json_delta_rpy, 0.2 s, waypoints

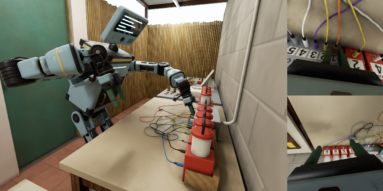R 394 -394 229, 40 11 -91, -25 97 0, 90. L 677 92 53, 42 0 -91, 0 100 0, 21. Base. Camera 727 -930 413, -37 90 -25, 92 39 3

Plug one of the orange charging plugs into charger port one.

{"right": {"position": {"x": -0.1, "y": 0.1, "z": -0.2}}, "left": {"position": {"x": -0.9, "y": 0.1, "z": 0.1}, "rotation": {"roll": 0.1, "pitch": 0.1, "yaw": 0.1}, "grip": 0.20}, "base": {"forward": -0.1, "left": 0.0, "turn_left": 0.0}}
